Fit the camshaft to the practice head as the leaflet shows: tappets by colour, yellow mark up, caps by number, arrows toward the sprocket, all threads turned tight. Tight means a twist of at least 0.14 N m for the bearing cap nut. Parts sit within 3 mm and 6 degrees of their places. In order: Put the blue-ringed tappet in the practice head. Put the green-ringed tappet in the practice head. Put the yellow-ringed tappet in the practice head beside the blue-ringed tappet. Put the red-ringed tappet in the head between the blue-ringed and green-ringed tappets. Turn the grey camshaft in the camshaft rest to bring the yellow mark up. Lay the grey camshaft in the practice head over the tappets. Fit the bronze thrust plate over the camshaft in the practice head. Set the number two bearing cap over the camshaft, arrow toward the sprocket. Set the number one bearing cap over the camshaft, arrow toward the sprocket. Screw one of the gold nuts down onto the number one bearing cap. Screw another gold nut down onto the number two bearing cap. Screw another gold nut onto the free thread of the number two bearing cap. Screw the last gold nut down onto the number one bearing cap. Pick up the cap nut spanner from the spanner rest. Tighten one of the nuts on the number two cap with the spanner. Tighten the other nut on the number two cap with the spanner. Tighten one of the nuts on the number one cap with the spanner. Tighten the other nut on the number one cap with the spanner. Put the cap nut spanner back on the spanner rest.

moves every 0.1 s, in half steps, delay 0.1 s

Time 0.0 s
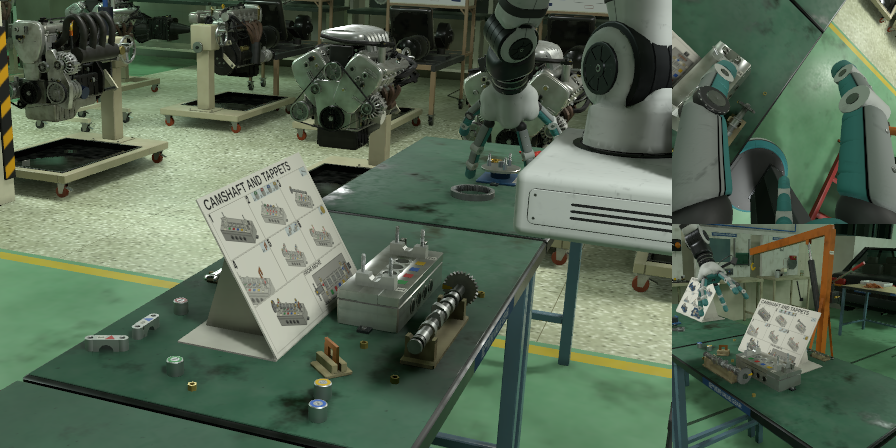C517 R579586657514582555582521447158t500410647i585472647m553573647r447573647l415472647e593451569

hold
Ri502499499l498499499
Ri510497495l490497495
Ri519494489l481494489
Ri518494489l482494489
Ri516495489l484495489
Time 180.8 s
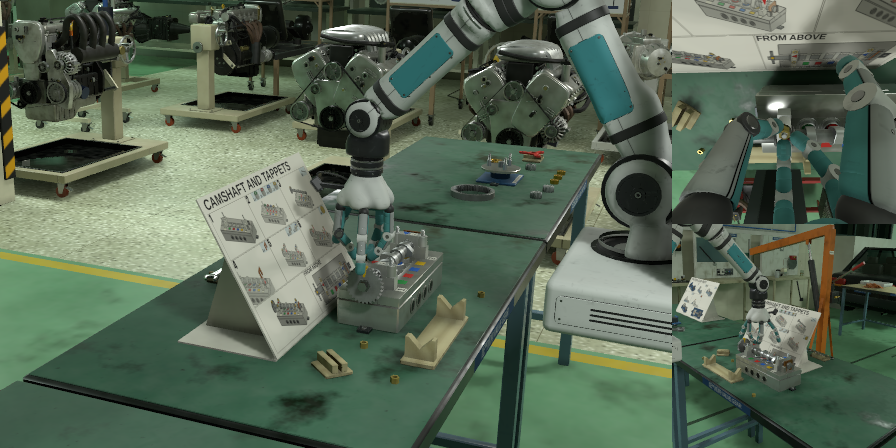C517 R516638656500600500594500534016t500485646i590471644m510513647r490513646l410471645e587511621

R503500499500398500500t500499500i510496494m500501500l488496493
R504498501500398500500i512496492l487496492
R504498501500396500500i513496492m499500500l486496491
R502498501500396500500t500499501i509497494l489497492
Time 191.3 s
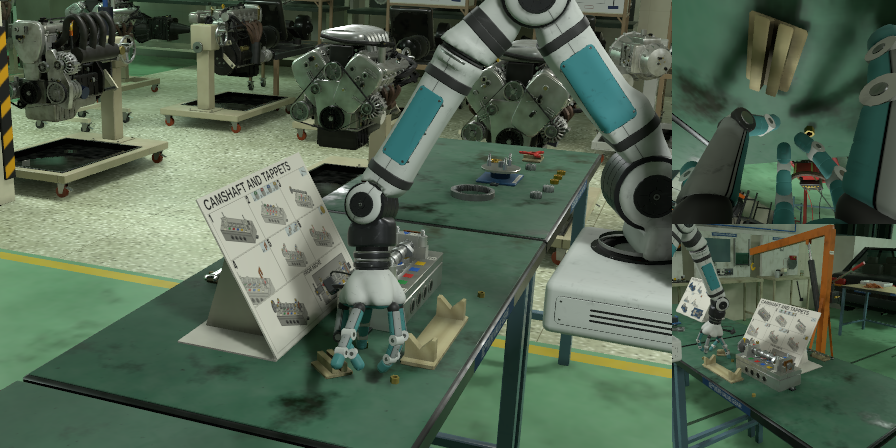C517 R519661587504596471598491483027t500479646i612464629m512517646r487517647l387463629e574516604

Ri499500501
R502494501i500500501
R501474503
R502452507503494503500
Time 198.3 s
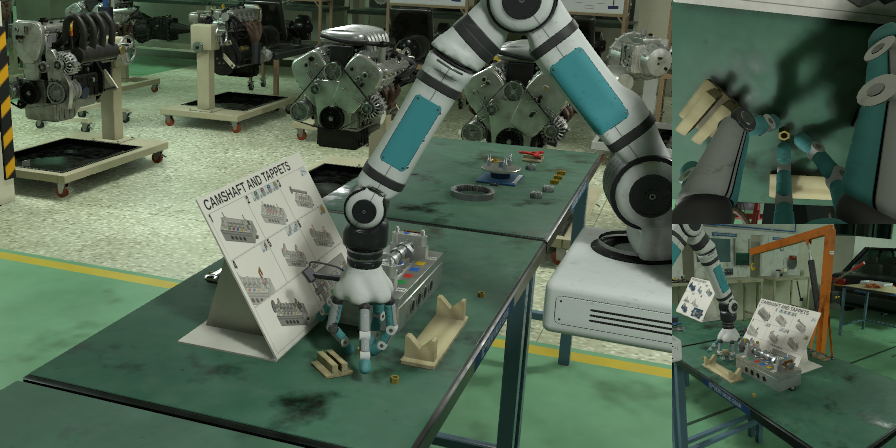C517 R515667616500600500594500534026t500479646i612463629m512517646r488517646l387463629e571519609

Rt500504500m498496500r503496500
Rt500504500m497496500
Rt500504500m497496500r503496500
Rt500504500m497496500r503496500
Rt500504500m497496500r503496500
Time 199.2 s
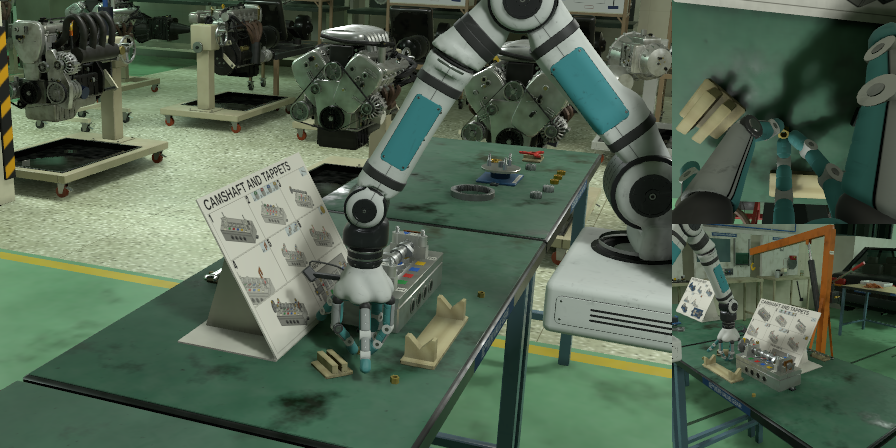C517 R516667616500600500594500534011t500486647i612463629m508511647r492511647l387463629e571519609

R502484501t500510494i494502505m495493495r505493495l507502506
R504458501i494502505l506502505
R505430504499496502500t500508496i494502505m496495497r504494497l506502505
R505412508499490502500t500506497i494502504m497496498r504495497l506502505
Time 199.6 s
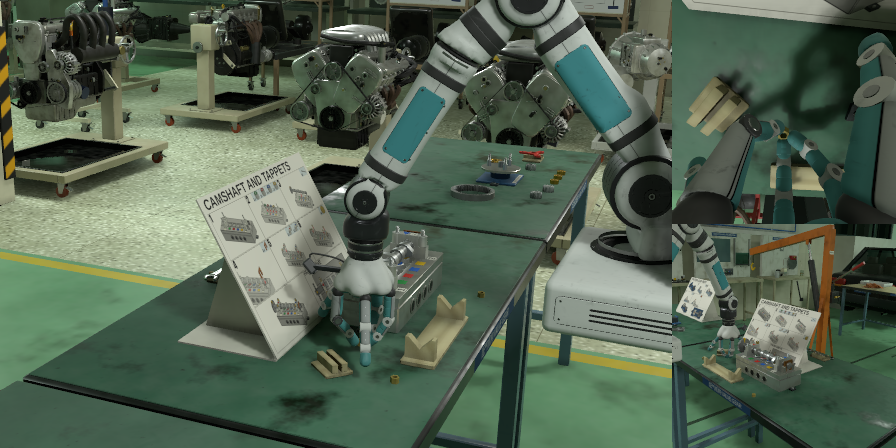C517 R516662616500600500594500535009t500487646i606465635m507510646r492510646l394466635e574517609

R509404516503476503500i494502504l506502504
R512400526504458506500t500507496i494502504m495495497r505494496l506502504
R517410536507438509500t500508495i494502504m495494495r505493495
R521432546511422510500t500509495i494502504l505501503
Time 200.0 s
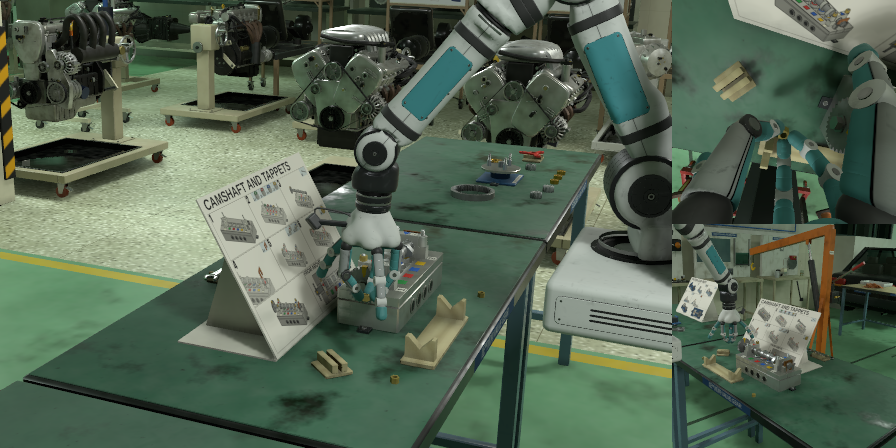C517 R517641621495600502583503556010t500487646i599468640m507510646r492510647l401468640e589508608

R524452551514414509500i494502504l505501503
R524464551516414508500i494502503m495495496r506493495l504501502
R522472551518416509500i495502503
R522474551519416505500l502501501
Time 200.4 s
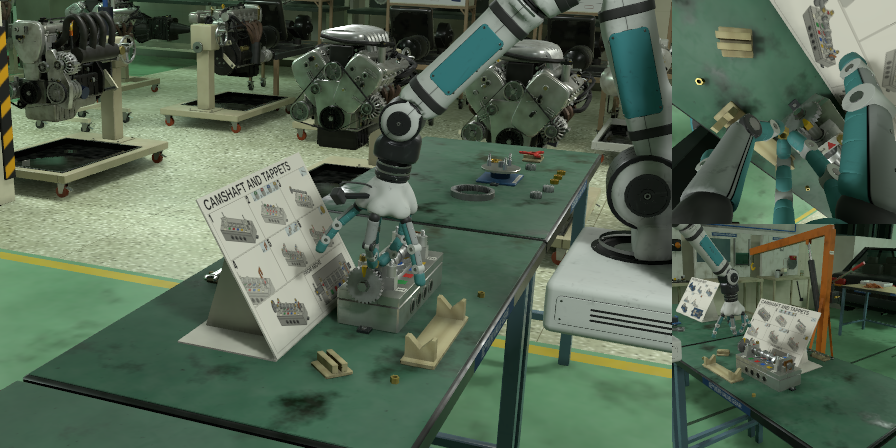C517 R521632631485599506535499594009t500487646i592470644m507510646r492510646l406469643e604503608

R524474551522416504500i498501501l503501501
R522476549523418502500
R522478549524420498500
R520478550525418496500m495495497l502501501
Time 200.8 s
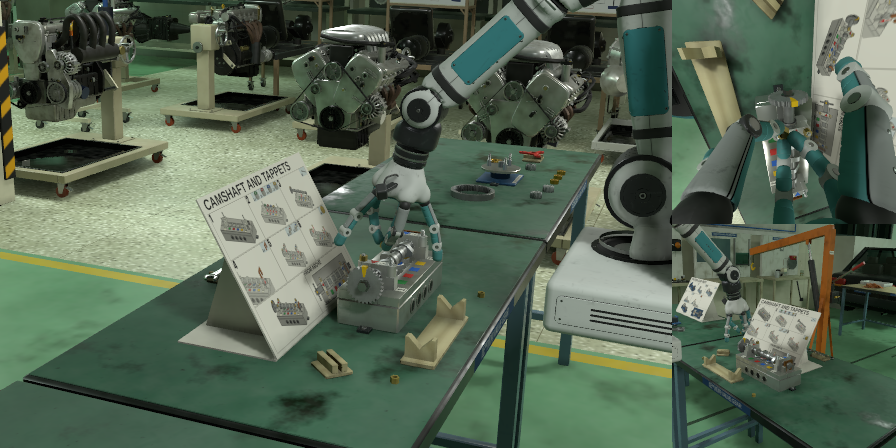C517 R525626642478597510475485595009t500487646i589471645m507510646r492510646l409470644e613502607

R522478551525418495500
R522480551526418493500
R522482551527418491500
R521484553526416486500
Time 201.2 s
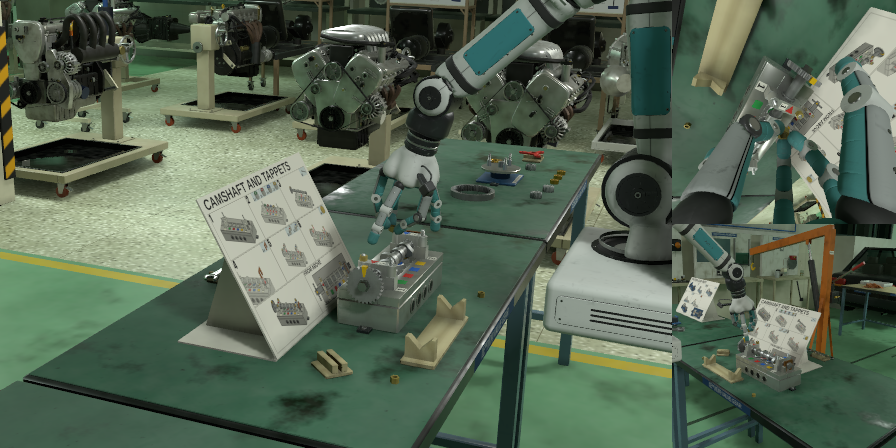C517 R529622653474596513425472560009t500487646i589471645m507510646r492510646l411471645e617501606

R521484553527414484500
R521486553525414484500
R522486551521416482500
R522488551520418482500
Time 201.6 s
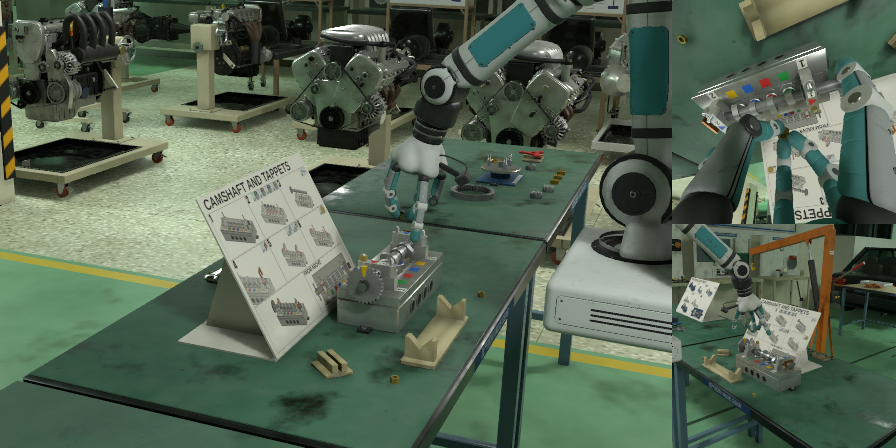C517 R534619664476596515403476498009t500487646i589471645m507510646r492510646l411471645e618501607

R521490553518418479500
R519492552516416480500
R519494552512416479500
R522494551510416478500
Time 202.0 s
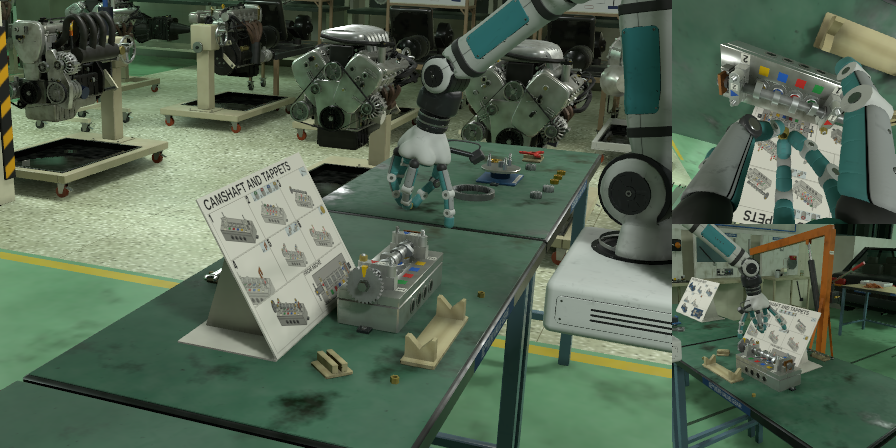C517 R538617675481597513421492439009t500487646i589471645m507510646r492510646l411471645e616502610

R521494553508414479500
R521496553505412481500
R521498553503410482500
R520502554501410481500
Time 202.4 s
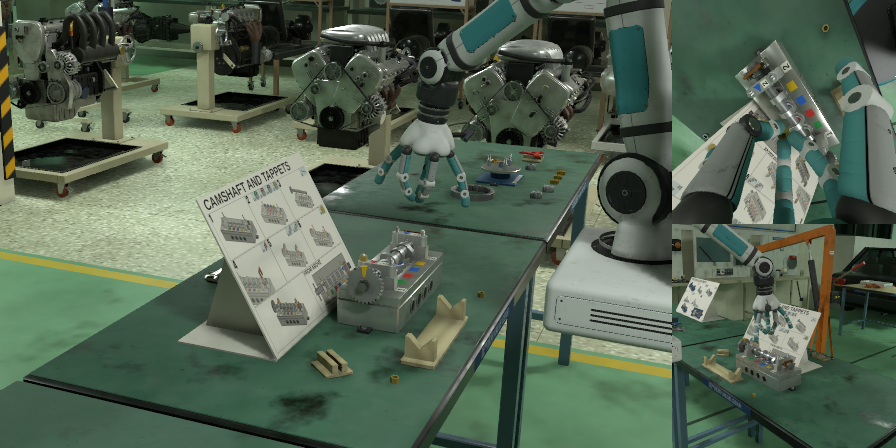C517 R542617686489599508473504404009t500487646i589471645m507510646r492510646l411471645e611503617

R518508554498412482500
R517532545495424485500
R515560533495442490500
R509570521498464495500
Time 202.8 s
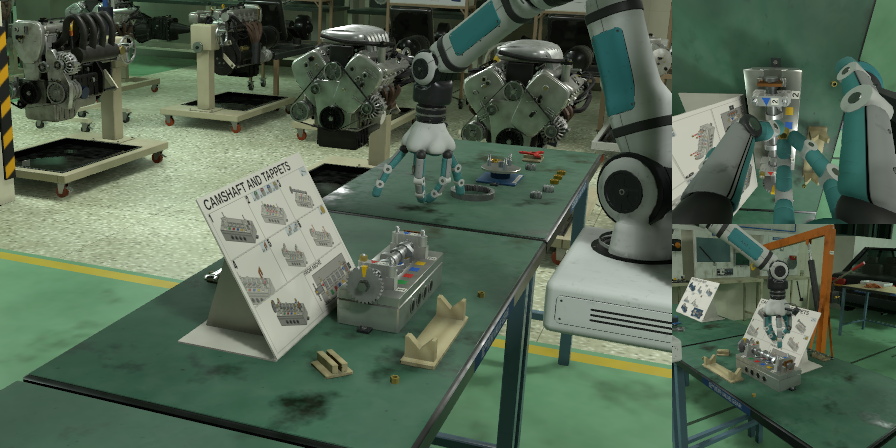C517 R546622696498600501532501405009t500487646i589471645m507510646r492510646l411471645e604506627

R505564508501482498500
R504542501
R503518499t500505498m496497498r504495497
R501502498
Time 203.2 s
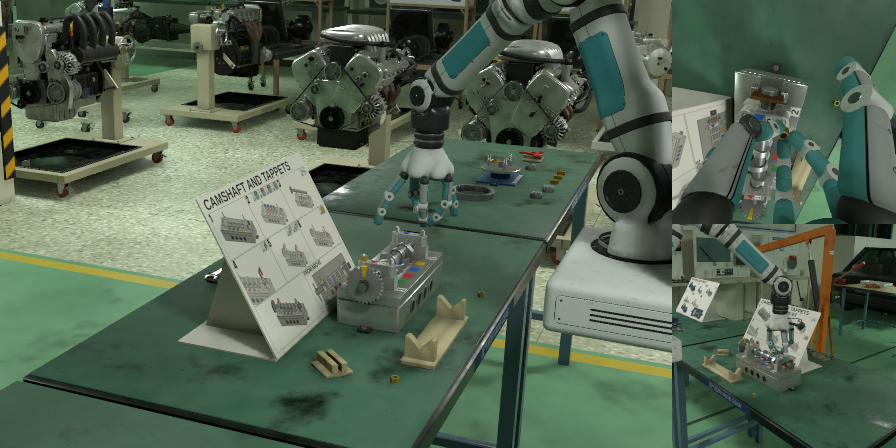C517 R547633698500600500544500410009t500487646i589471645m507510646r492510646l411471645e599510634

hold
Rt500506497
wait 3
R503498497
hold
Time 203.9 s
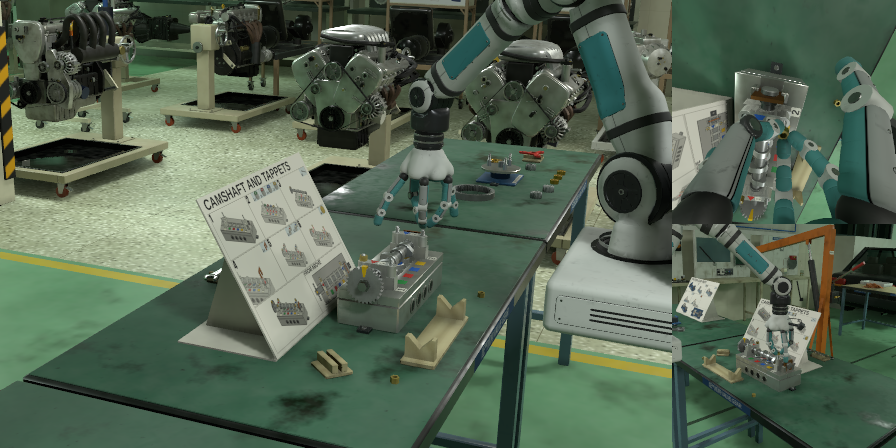C517 R547634698500600500544500410010t500487646i589471645m507510647r492511647l411471645e599511634

hold
hold
R500500500
R500504500
R500508500
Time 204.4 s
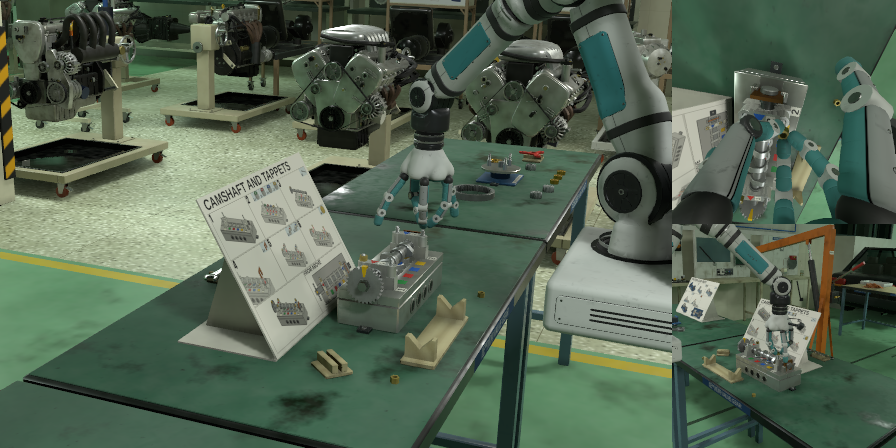C517 R547634698500600500544500410010t500487646i589471645m507510647r492511647l411471645e599511634

R503512499
R503514499
R503514499
hold
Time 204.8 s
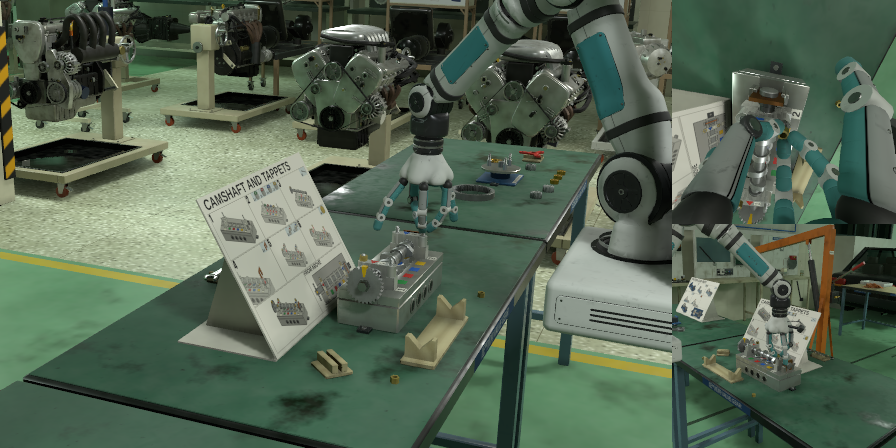C517 R547636698500600500544500410010t500487646i589471645m507510647r492511647l411471645e598511635

Rt499506497m497496497r505494496
Rt499506496m497495496
Rt499506497m497496497
Rt499505497
R500500500498510499500t499505497
R500500500498528499500t499507497
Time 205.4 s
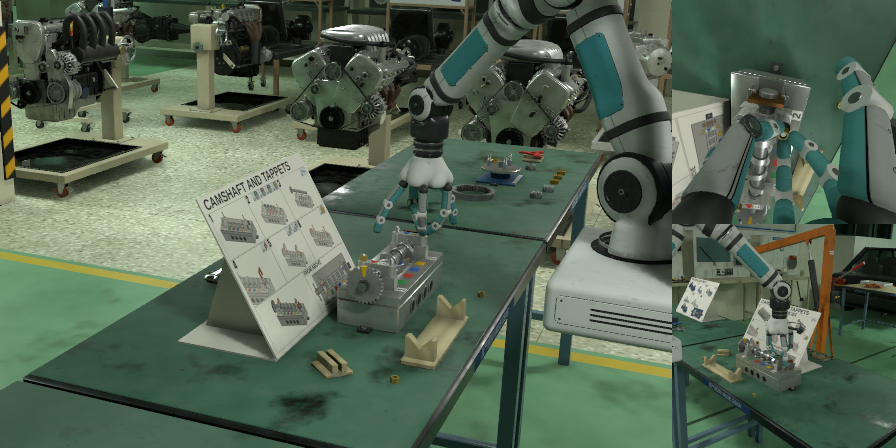C517 R547637698500600500544500410010t500487646i589471645m507510646r492511646l411471645e597512636

R500500500500560500500t499506497
R502500501502588501500t499507496m495495497r505492495
R503500499500602500500t499508495m494494496
R503500499500606500500
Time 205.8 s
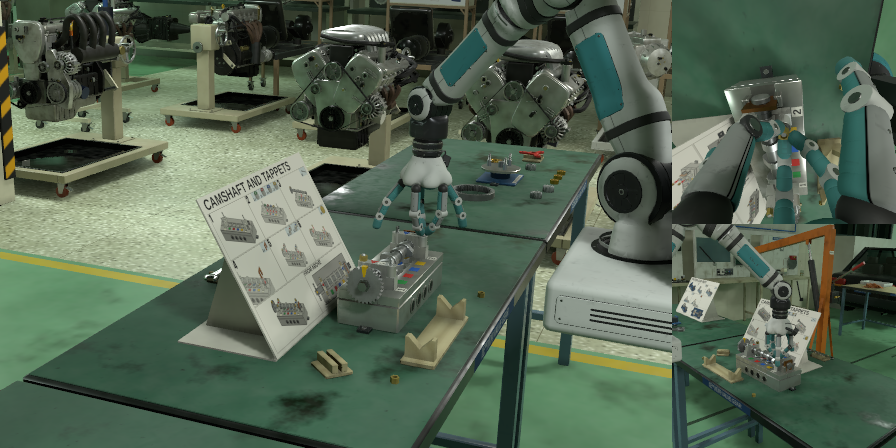C517 R546637698500600500505500400010t500488646i589471645m508510646r493511646l411471645e597512636

R502500501500606500500
R502500501500604500500t499508496r506491494
R502500501500604500500
R502498501500606500500
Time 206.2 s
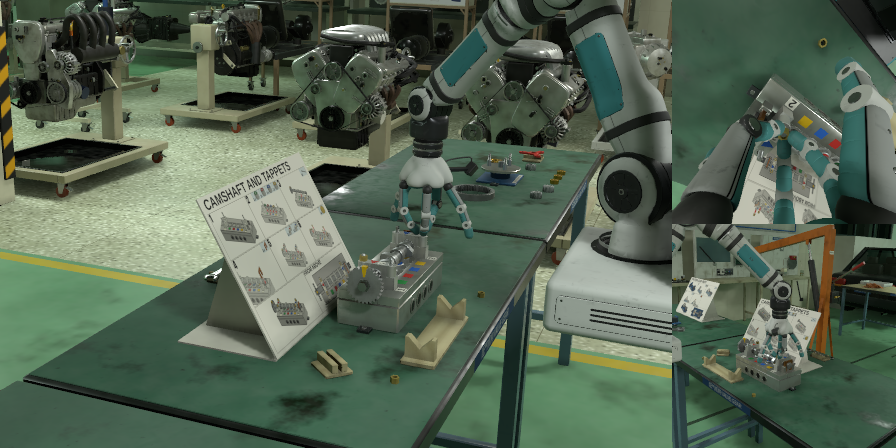C517 R546637698500600500433500426009t500488646i589471645m507510646r492511646l411471645e597512636

R502498501500606500500
R503500499500604500500
R503500499500604500500
R503500499500606500500
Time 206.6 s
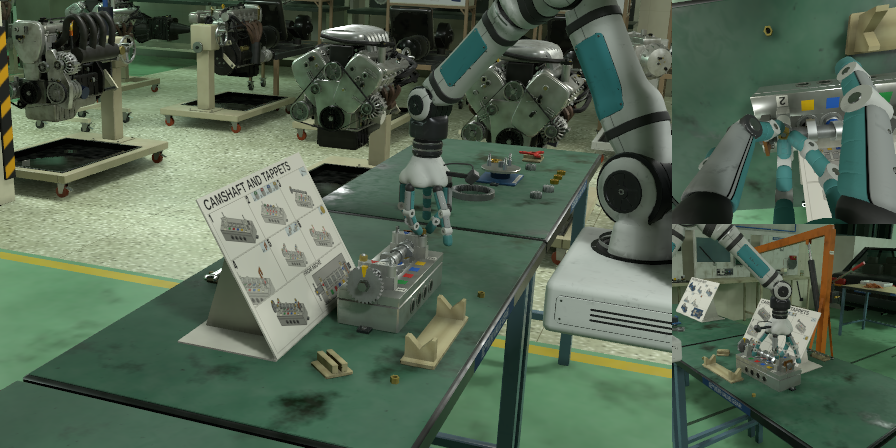C517 R546637698500600500400500494009t500488646i589471645m507510646r493511646l411471645e597512636

R503500499500606500500
R503498499500604500500
R503498499500604500500
R503500499499604502500
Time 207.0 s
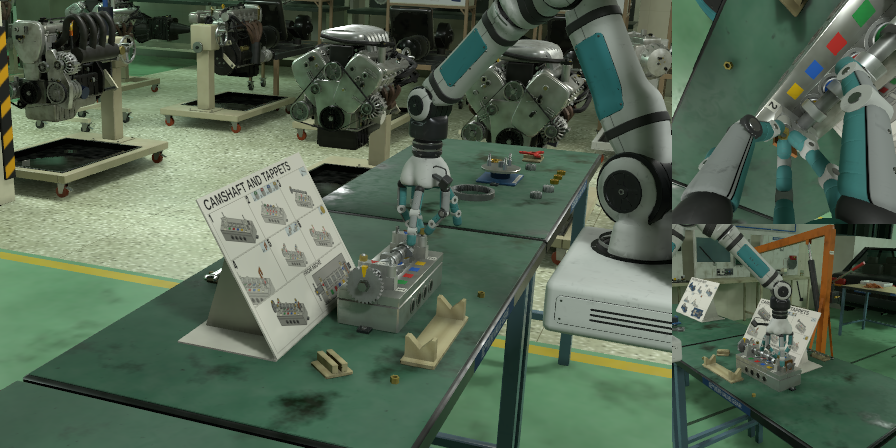C517 R546637698500600500425500566009t500488646i589471645m507510646r493511646l411471645e597512636

R503500499499606502500
R503498499500606500500
R503498499500604500500
R503500499500604500500
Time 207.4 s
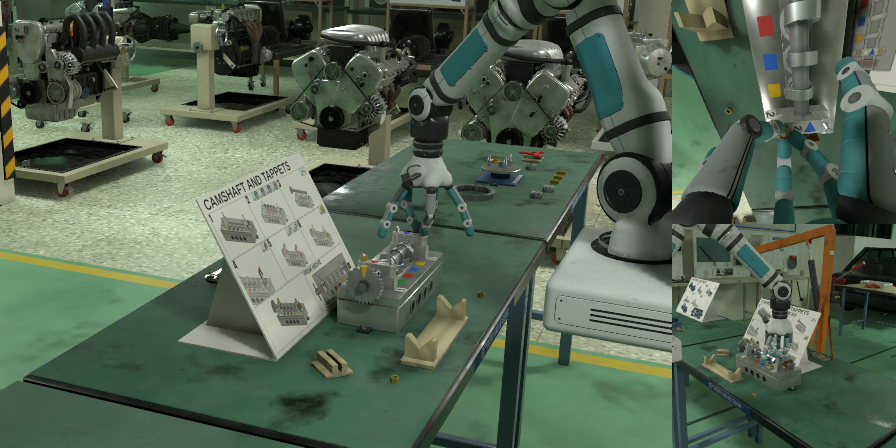C517 R546637698500600500493500600009t500488646i589471645m508510646r493511646l411471645e597512636

R503498499500606500500
R503498499500606500500
R503498499500604500500m493495496
R501498498500604500500
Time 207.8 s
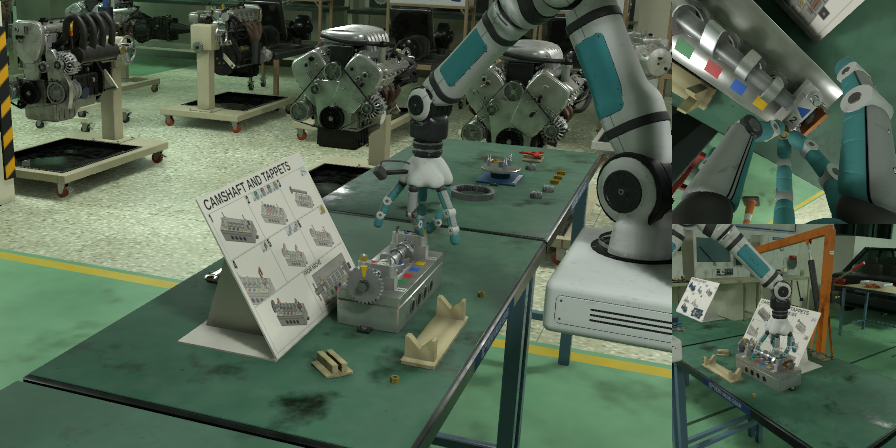C517 R546637698500600500565500576009t500487646i589471645m508510646r493511646l411471645e597512636

R501498498500604500500
R501498498499604502500
R503498499499606502500
R503498499500606500500
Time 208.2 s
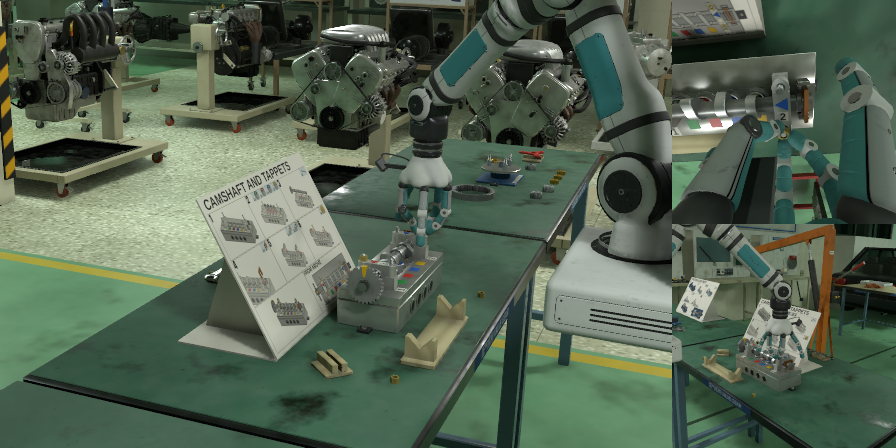C517 R546637698500600500600500509009t500488646i589471645m507510646r493511646l411471645e597512636

R501498498501604498500
R501498498500578500500
R501498498500536500500
hold
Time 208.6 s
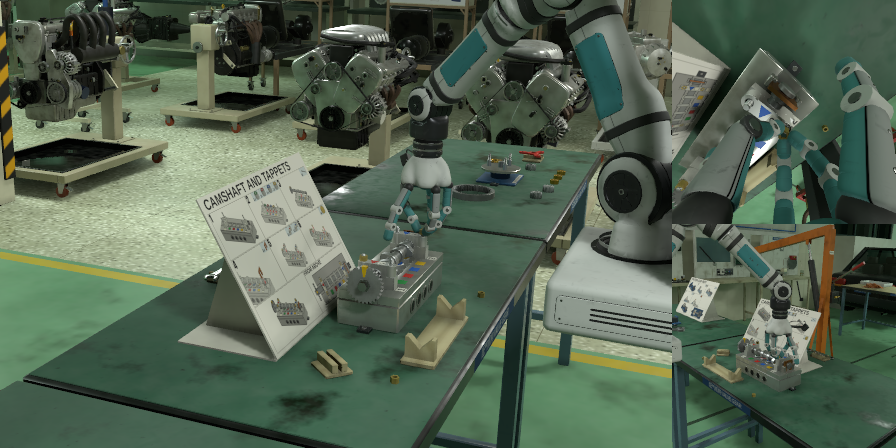C517 R547638698500600500581500442009t500487646i589471645m507510646r493510646l411471645e597512636

R500498500500500500500t499507496m495497497r505492495
Rt499505497m496497498r504493496
Rt500502499m498499499r502497498
R501500498500496500500t500500501m500499500r500499500
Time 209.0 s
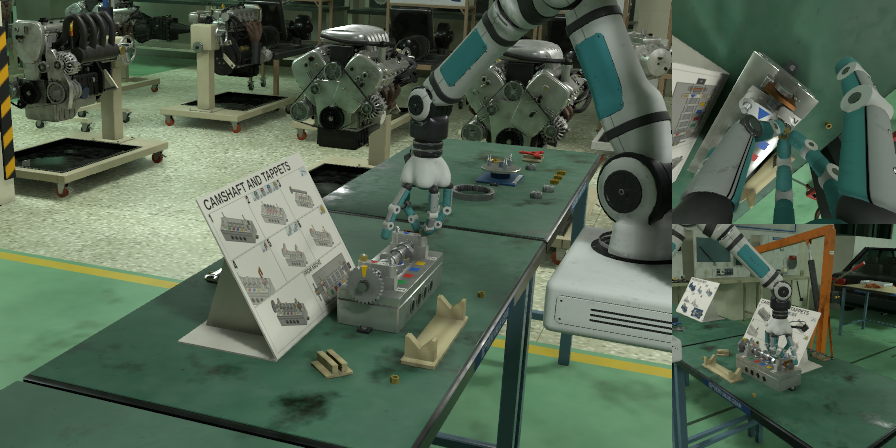C517 R546637698500600500579500439010t500487646i589471645m507510647r492511646l411471645e597512636

R501500498500486500500t500499500m500500499r500500499
R503500499500474500500
R503500499500448500500t500499499m500501499r499501499
R503498499500418500500t500499499m501501500r499502500
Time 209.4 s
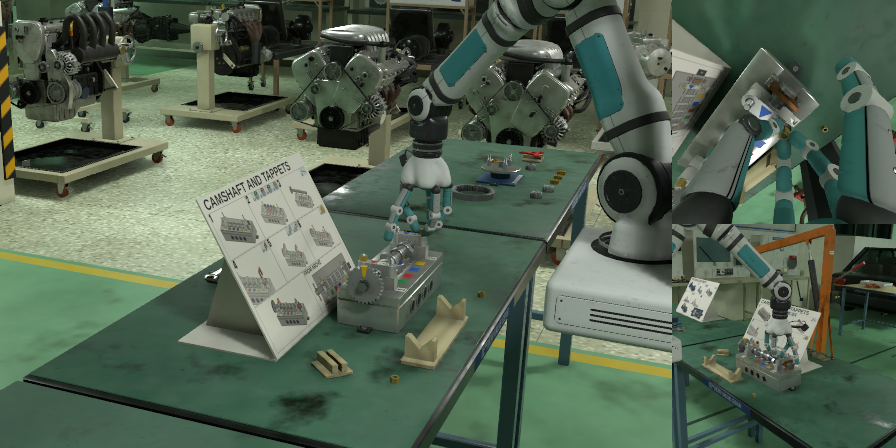C517 R546638698500600500587499451012t500486647i589471645m508511646r492512646l411471645e597512636

R503498499499402502500t500498499m502502500r498502500
R502498501499398502500
R502498501502396501500t500499500r499501500
R503498499502396501500i510497495l490497495
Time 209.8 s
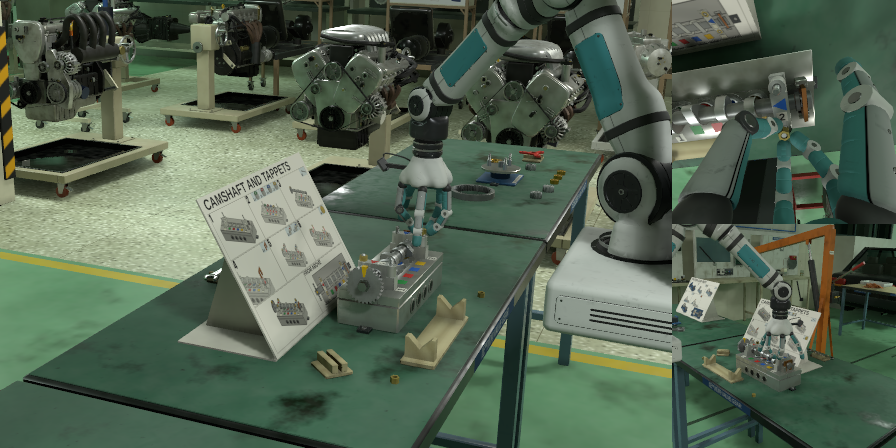C517 R546638698500600499598500520017t500484646i589471645m509513646r490513646l411471645e597512636

R501498498500396500500t500499501i513496492l487496492
R502498501500396500500i513496492m501501501l487496492
R502500501500396500500i512496491l488496491
R503498499500396500500i510496493l490496492
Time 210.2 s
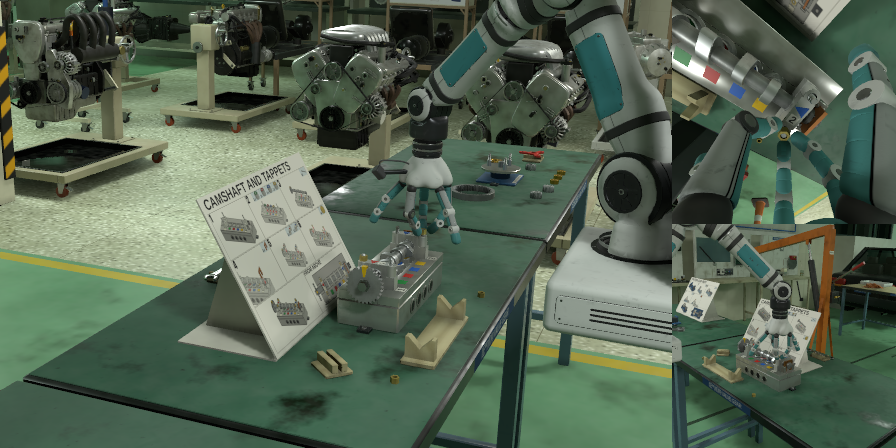C517 R546638698500600500556500583018t500483646i602467638m510514647r490514646l398467638e597512636

R501498498500396500500i508497494r500500501l492497493
R501498498500396500500i505498495l495498496
R503500499500396500500l497499497
R502498501500396500500i502499498l498499498
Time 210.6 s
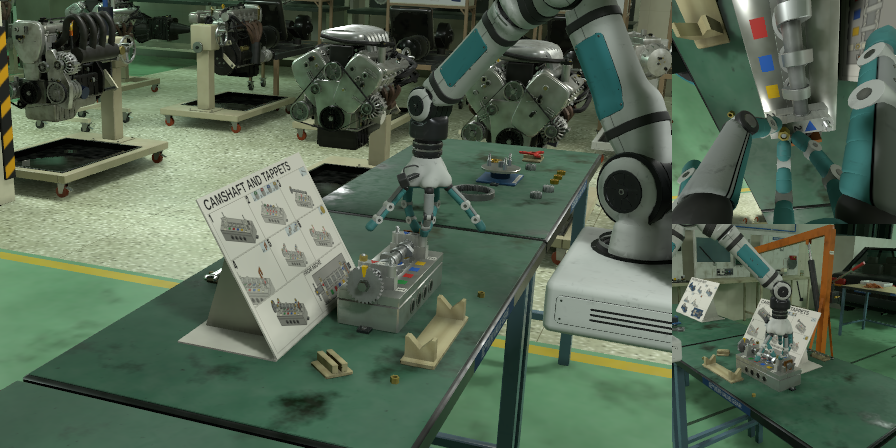C517 R546638698500600500482500598019t500482647i611464631m510514647r490514647l389464630e597512636

R502498501500398500500i502499498l499500499
R503498499500398500500
R503498499500396500500i502500498
R503498499500396500500
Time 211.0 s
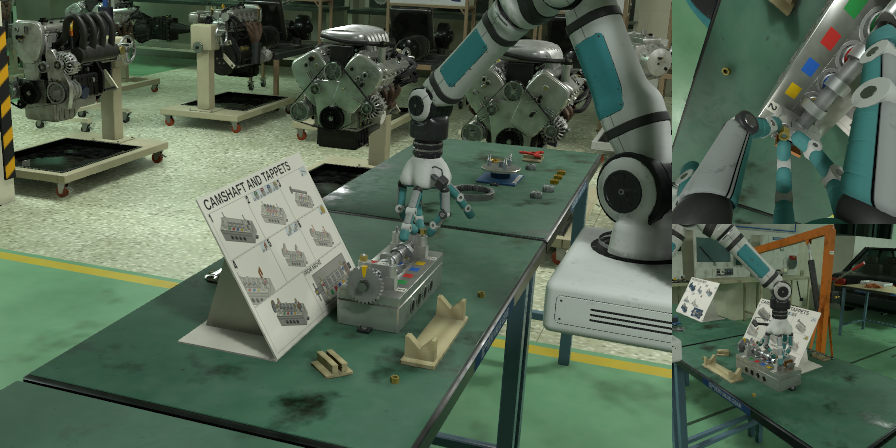C517 R547638698500600500419500558019t500482647i611463630m511514647r490514647l388464629e597512636

R500498500500396500500i501500499
R501500498500396500500
R503498499500396500500
R503498499500396500500
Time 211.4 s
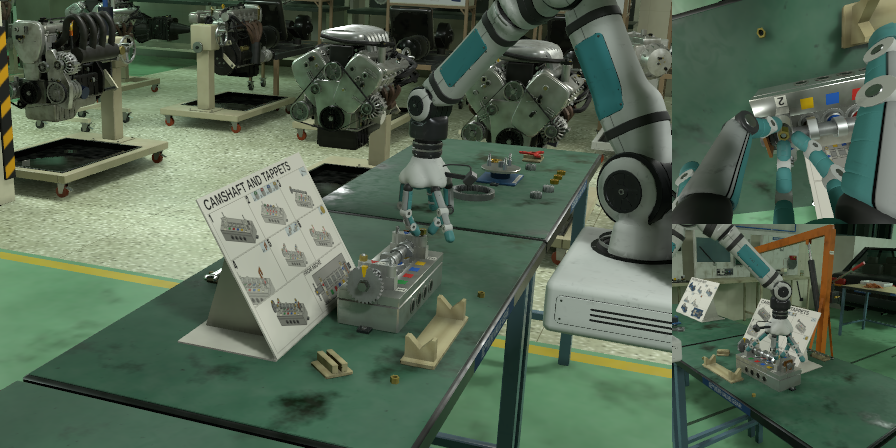C517 R546638698500600500401500485019t500482647i613464629m511514647r490514647l388464629e597512636

R502498501500396500500
R503498499500396500500
R503498499500396500500
R503498499499398502500
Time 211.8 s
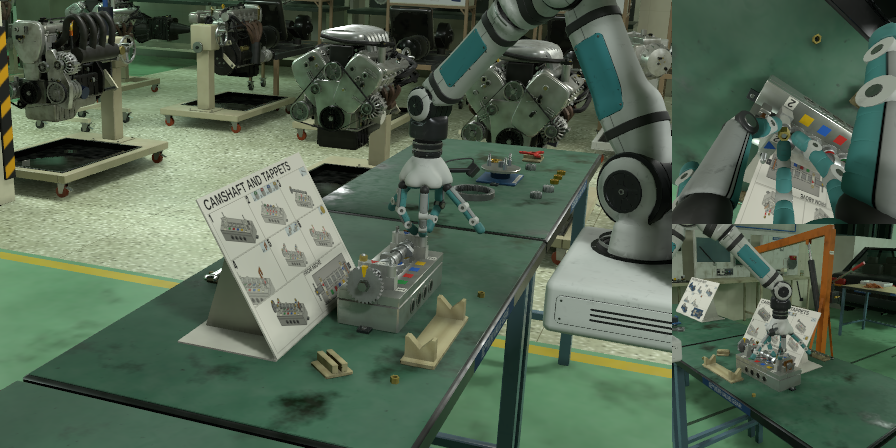C517 R547638698500600499440500420019t500482647i613464629m511514647r490514647l388464629e597512636

R500498500499398502500
R500498500502396501500
R503500499502396501500
R503498499500408500500
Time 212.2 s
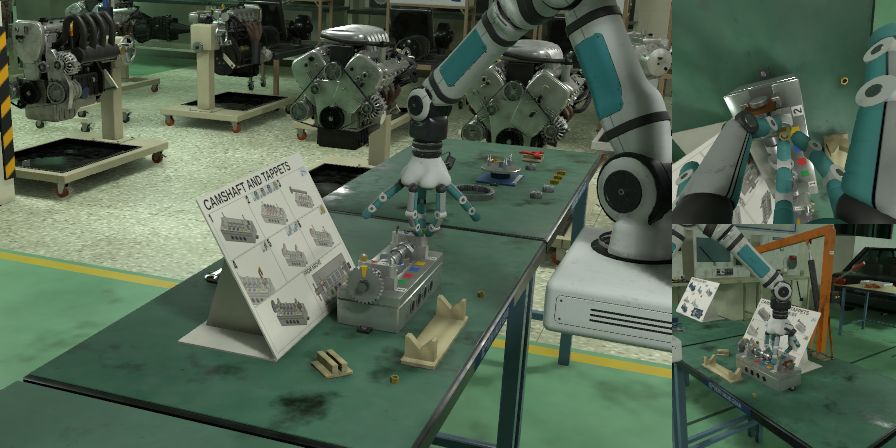C517 R546638698500600500513500401019t500482647i613464629m511514647r490514647l388464629e597512636

R503498499500448500500
hold
R503498499500498500500
hold
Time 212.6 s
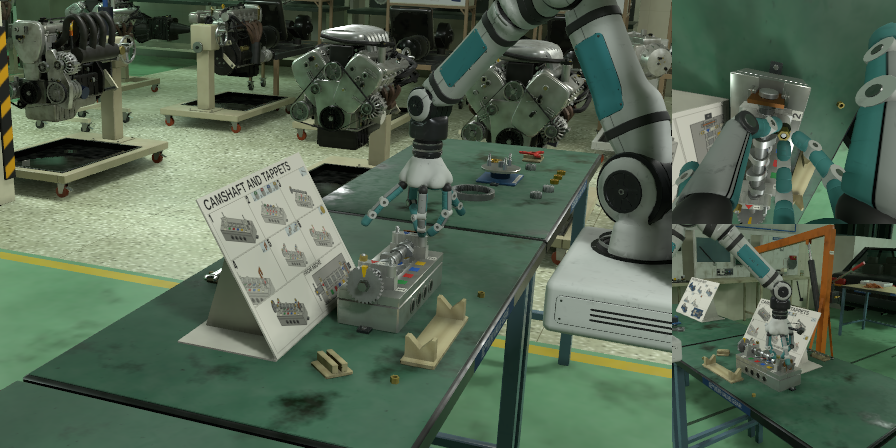C517 R546638698500600500544500410019t500482647i613464629m511514647r490514647l388464629e597512636

hold
R500500500499502502500t500502500m498497500r502497500
Rt500505500m496495500r504495500
R503498499500502500500
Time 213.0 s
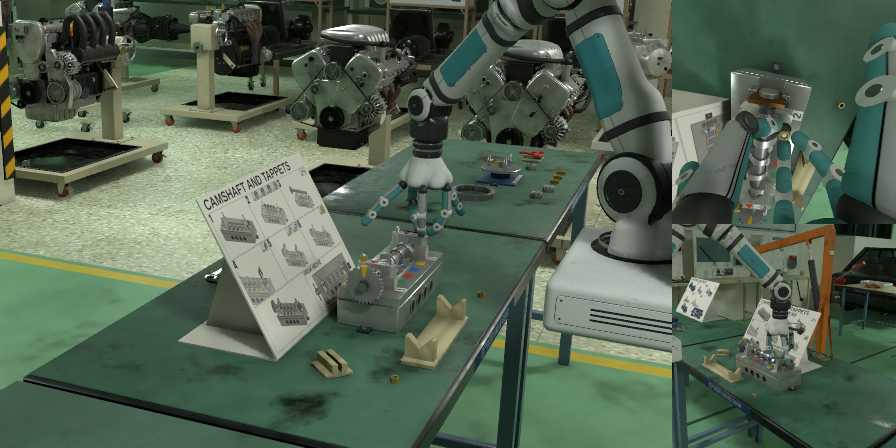C517 R546638698500600499544499410017t500483647i613464629m510513647r491513647l388464629e597512636

R503498499500504500500t500505500m496495499r504495499
R503498499500514500500t500502499m498497498r502498498
R502498501500528500500t500505496i498501502m496495496r504495496l501500502
R502498501500558500500t500509494i494502505m494493494r505493494l504501503
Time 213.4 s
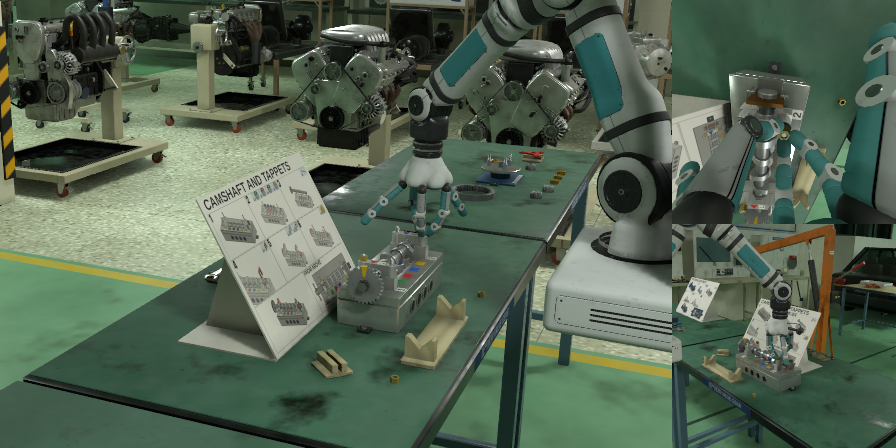C517 R546638698500600499537499407011t500486647i613464629m508511648r492510647l388464629e597512636

R502498501500588500500t500510494m494492494r506492494l506502505
R503496499500602500500i494502505r505492495l506502505
R503496499500604500500i494502505l506502505
R503496499501604498500i494502505l506502505
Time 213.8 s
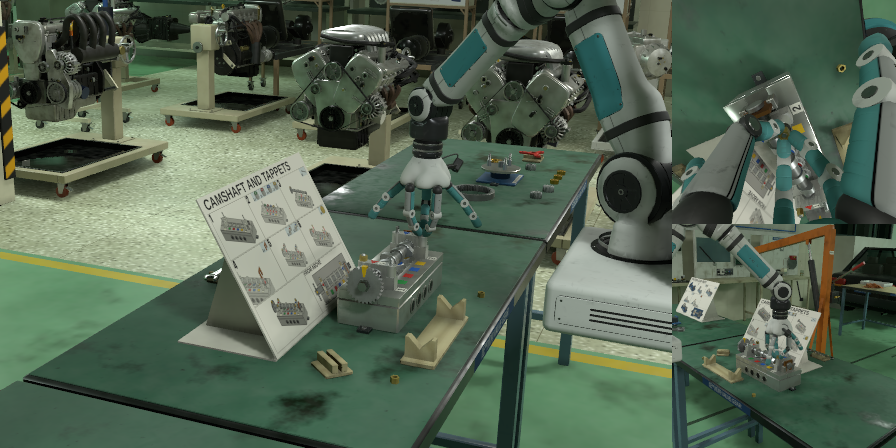C517 R546638698500600499474499403009t500487646i606466635m508510647r493509647l393465634e597512636

R503496499501606498500i494502504l506502504
R503496499500606500500i494502504l506502504
R503496499500604500500i493502504l506502504
R503496499500604500500i493502504l507502504
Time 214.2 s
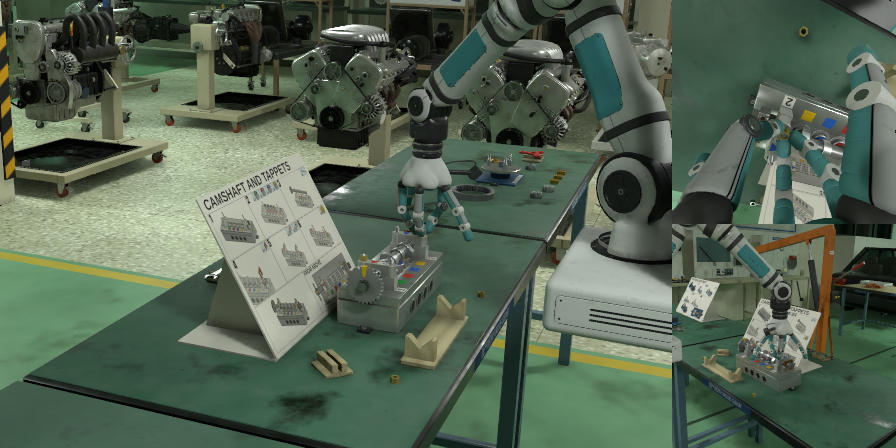C517 R546638698500600500414500450009t500487646i599468640m507510647r493510647l401468639e597512636

R503496499500604500500i493502504m495492495l507502504
R503496499500604500500i494502503l507502504
R503496499500604500500
R501496498500606500500
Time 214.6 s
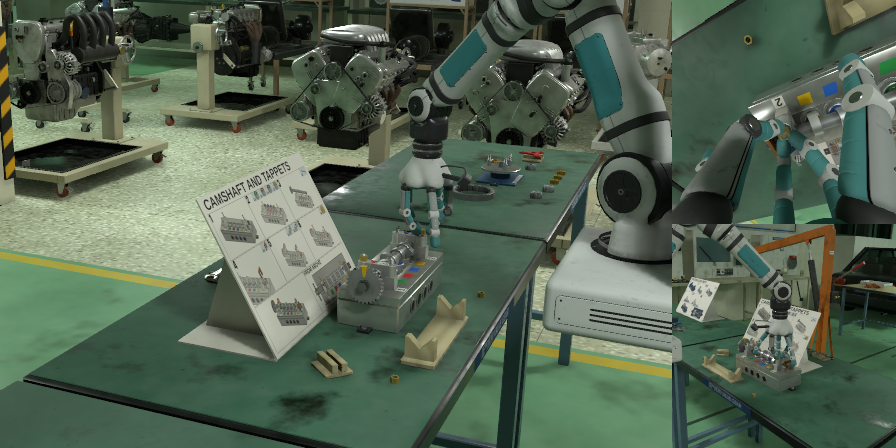C517 R546638698500600500403500524009t500487646i591470644m508510647r493510647l408470644e597512636

R501496498500606500500
R503496499500604500500
R503496499499604502500
R501496498499604502500
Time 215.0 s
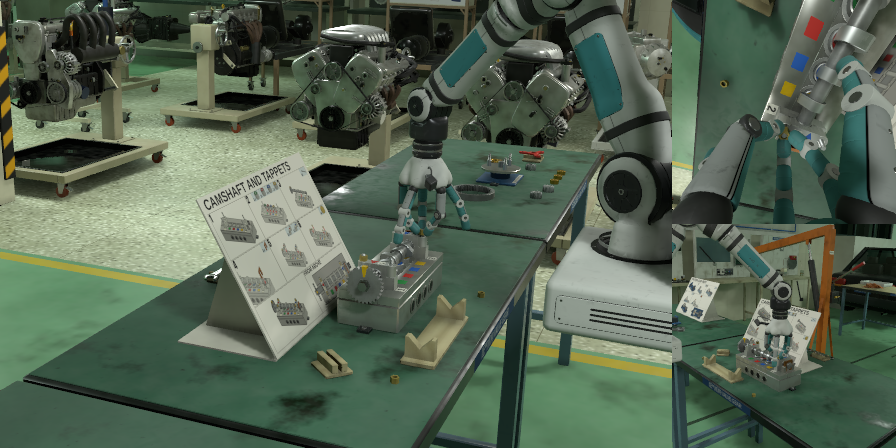C517 R547638698500600500448500585009t500487646i590471645m508510647r493510647l410471645e597512636

R501496498500604500500
R501496498500604500500
R501496498500606500500
R501496498500606500500
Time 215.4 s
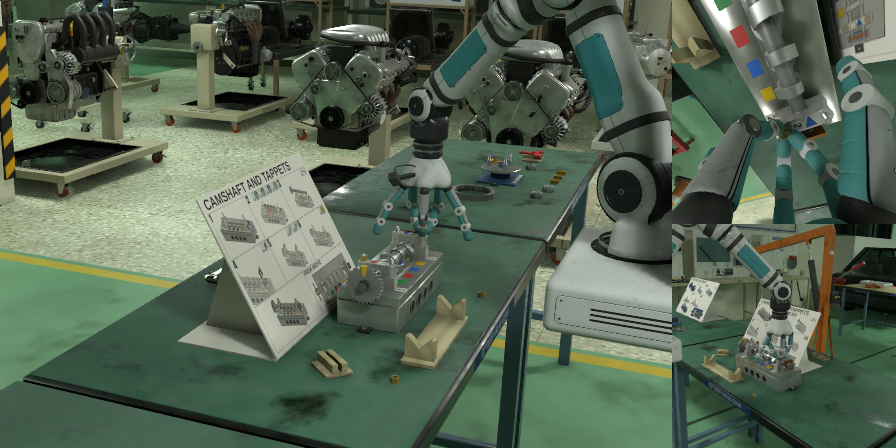C517 R547638698500600500523500597009t500487646i590471645m508510647r493510647l410471645e597512636

R500496500500604500500
R500496500500604500500
R501496498500604500500
R501496498500604500500
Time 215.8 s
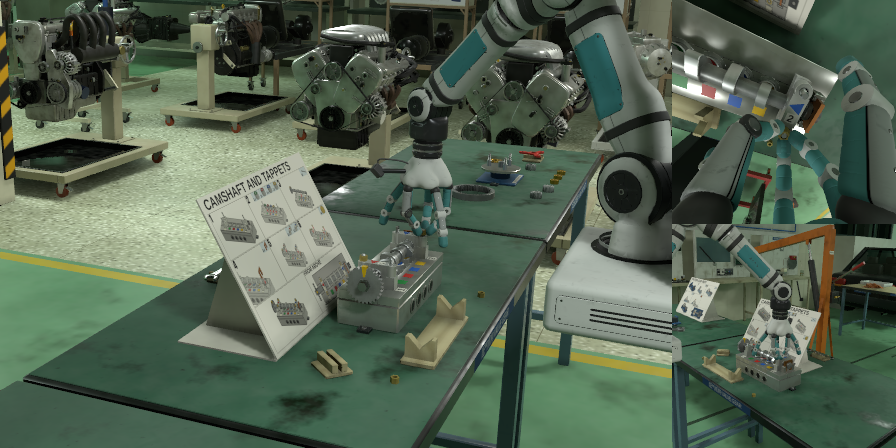C517 R546638698500600500584500553009t500487646i590471645m508510647r493510647l410471645e597512636

R500496500500604500500
R502496501500606500500
R502496501502606501500
R502496501502604501500
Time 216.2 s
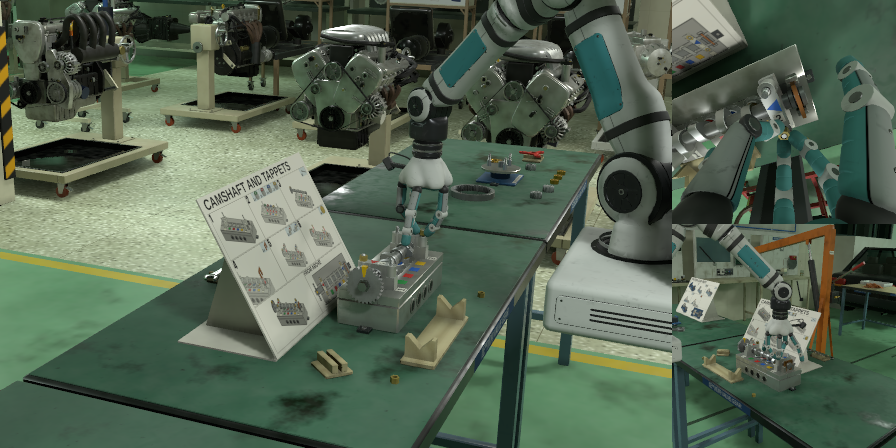C517 R546638698500600499598500479009t500487646i590471645m508510647r493510647l410471645e597512636

R503496499500576500500
R502496501500536500500
hold
hold
